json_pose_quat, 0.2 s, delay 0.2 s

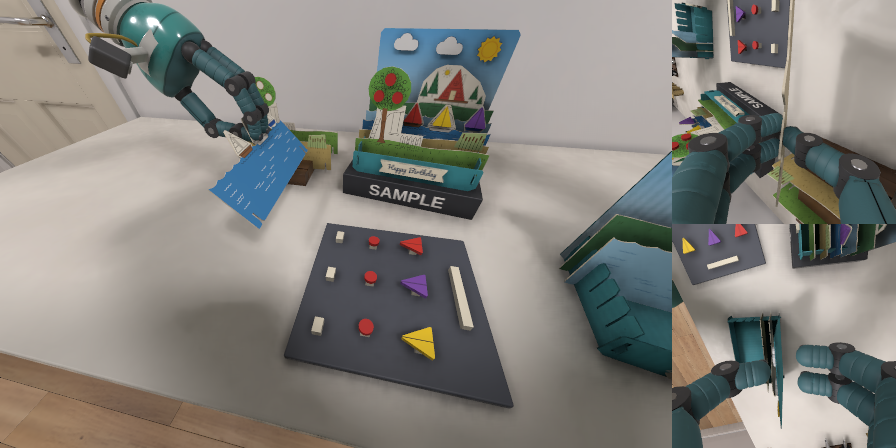R 441 -216 274, 0 0 -100, 98 -20 0, 19, tips 0 -19 129, 12 17 130, -12 17 131. L 466 184 118, 1 -71 -71, 0 71 -71, 0, tips 0 6 145, 12 -8 146, -12 -8 146. Base. Head 11 43. Camera 189 16 230, 72 14 -68, 19 -98 0
{"right": {"position": [0.441, -0.216, 0.274], "rotation": [0.001, 0.776, 0.631, -0.003], "gripper": 0.019, "thumb": [0.000, -0.019, 0.129], "index": [0.012, 0.017, 0.130], "middle": [-0.012, 0.017, 0.131]}, "left": {"position": [0.466, 0.184, 0.118], "rotation": [0.005, 0.000, 0.924, -0.382], "gripper": 0.000, "thumb": [0.000, 0.006, 0.145], "index": [0.012, -0.008, 0.146], "middle": [-0.012, -0.008, 0.146]}, "base": [0.000, 0.000, 0.000], "head": [0.193, 0.748]}

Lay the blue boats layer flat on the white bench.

{"right": {"position": [0.440, -0.216, 0.275], "gripper": 0.018, "middle": [-0.012, 0.018, 0.131]}, "left": {"rotation": [0.005, 0.001, 0.924, -0.382], "thumb": [0.000, -0.007, 0.138], "index": [0.012, 0.003, 0.142], "middle": [-0.012, 0.002, 0.142]}, "base": [-0.047, 0.000, 0.004]}
